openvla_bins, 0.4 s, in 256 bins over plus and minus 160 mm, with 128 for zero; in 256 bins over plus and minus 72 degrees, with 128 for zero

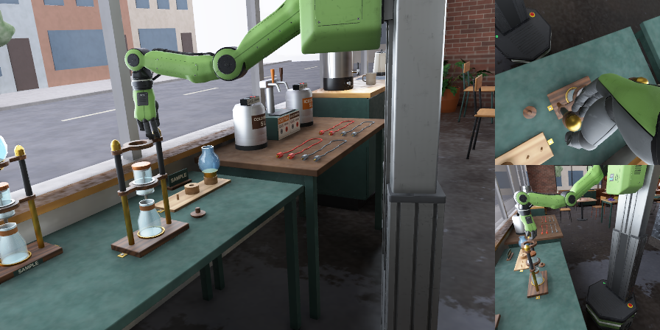R -293 -116 1349, 7 60 79, 2 80 -61, 35, tips 15 22 124, 24 72 125, 6 71 125, -10 41 66. Base. Camera 595, -7 -96 -28

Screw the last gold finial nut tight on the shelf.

130 128 130 123 49 105 92 128 128 128 128 128 128 128 128 128 128 128 128 128 128 128
